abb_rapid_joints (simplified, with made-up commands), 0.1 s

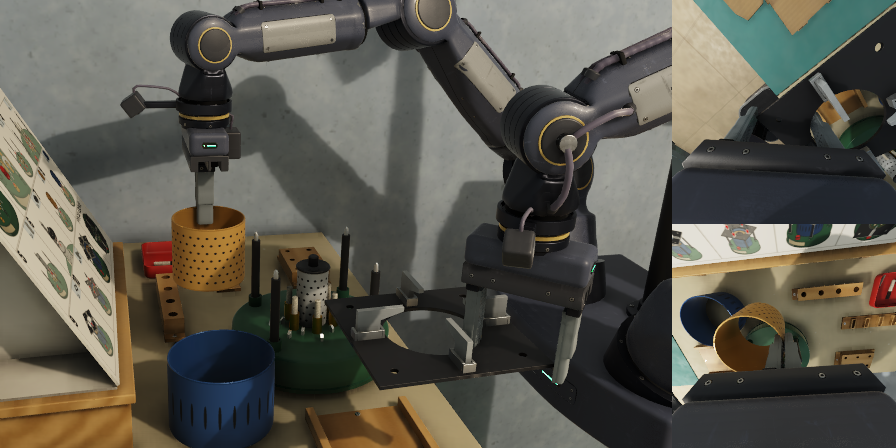R joints -17 49 -8 51 -14 84 14, 610 -134 202, 1 0 -100, 0 -100 0, 2. L joints -24 4 -23 115 -20 64 57, 358 253 181, -1 0 -100, 72 -69 0, 75. Torso joints 474. Base. Camera 720 825 546, -27 -90 -35, -96 27 5
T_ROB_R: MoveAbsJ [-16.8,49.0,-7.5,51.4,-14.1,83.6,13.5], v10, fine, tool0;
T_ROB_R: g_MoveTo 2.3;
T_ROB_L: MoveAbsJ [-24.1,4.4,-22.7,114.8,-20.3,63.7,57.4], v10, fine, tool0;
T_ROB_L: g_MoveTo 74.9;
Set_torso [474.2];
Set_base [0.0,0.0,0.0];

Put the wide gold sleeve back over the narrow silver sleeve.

T_ROB_R: MoveAbsJ [-19.8,39.2,-7.8,64.2,-14.6,81.7,16.1], v600, fine, tool0;
T_ROB_R: g_MoveTo 0.4;
T_ROB_L: MoveAbsJ [-24.1,3.9,-22.7,114.9,-20.1,63.3,57.1], v20, fine, tool0;
T_ROB_L: g_MoveTo 65.0;
